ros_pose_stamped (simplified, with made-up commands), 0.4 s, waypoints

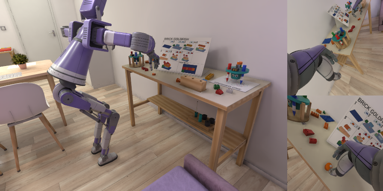R 470 -237 819, 0 0 -100, 96 28 0, 40, tips 15 19 124, 23 74 125, 6 74 125, -10 40 66. L 392 383 924, 1 0 -100, -75 66 0, 39, tips 15 -20 124, 24 -74 125, 7 -74 125, -10 -40 66. Base. Camera -316 -1212 1168, 51 75 -43, 81 -59 -6
right_pose: {position: {x: 0.4696, y: -0.2366, z: 0.8195}, orientation: {x: -0.599, y: -0.801, z: -0.002, w: 0.001}}
right_gripper: {position: 0.0399}
right_thumb: {thumb_x: 0.0152, thumb_y: 0.0193, thumb_z: 0.1242}
right_index: {index_x: 0.0234, index_y: 0.0743, index_z: 0.1255}
right_middle: {middle_x: 0.0062, middle_y: 0.0741, middle_z: 0.1253}
right_ring: {ring_x: -0.0099, ring_y: 0.0402, ring_z: 0.0659}
left_pose: {position: {x: 0.3919, y: 0.3834, z: 0.9239}, orientation: {x: -0.409, y: 0.912, z: 0.000, w: 0.003}}
left_gripper: {position: 0.0392}
left_thumb: {thumb_x: 0.0146, thumb_y: -0.0198, thumb_z: 0.1241}
left_index: {index_x: 0.0241, index_y: -0.0742, index_z: 0.1254}
left_middle: {middle_x: 0.0068, middle_y: -0.0738, middle_z: 0.1252}
left_ring: {ring_x: -0.0099, ring_y: -0.0400, ring_z: 0.0658}
base: {forward: 0.0000, left: 0.0000, turn_left: 0.000}

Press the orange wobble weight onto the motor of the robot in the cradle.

right_pose: {position: {x: 0.4691, y: -0.2365, z: 0.7803}, orientation: {x: -0.599, y: -0.801, z: -0.002, w: 0.000}}
right_gripper: {position: 0.0401}
right_thumb: {thumb_x: 0.0152, thumb_y: 0.0195, thumb_z: 0.1241}
right_index: {index_x: 0.0234, index_y: 0.0737, index_z: 0.1255}
right_middle: {middle_x: 0.0061, middle_y: 0.0741, middle_z: 0.1252}
right_ring: {ring_x: -0.0099, ring_y: 0.0402, ring_z: 0.0656}
left_pose: {position: {x: 0.3918, y: 0.3831, z: 0.9240}, orientation: {x: -0.410, y: 0.912, z: 0.000, w: 0.003}}
left_gripper: {position: 0.0393}
left_thumb: {thumb_x: 0.0146, thumb_y: -0.0191, thumb_z: 0.1241}
left_index: {index_x: 0.0241, index_y: -0.0743, index_z: 0.1254}
left_middle: {middle_x: 0.0068, middle_y: -0.0738, middle_z: 0.1251}
left_ring: {ring_x: -0.0099, ring_y: -0.0401, ring_z: 0.0657}
base: {forward: 0.0000, left: 0.0001, turn_left: 0.000}
